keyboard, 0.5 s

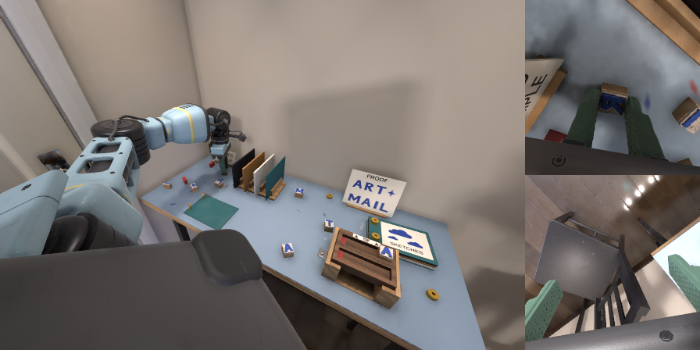R 323 129 -107, 0 100 0, -54 0 84, 110. L -160 423 661, 0 100 1, -10 1 -100, 27. Base. Head 57 35. Camera 453, 0 57 82, 100 0 0

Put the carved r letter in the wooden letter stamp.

L> r25 s6 x5
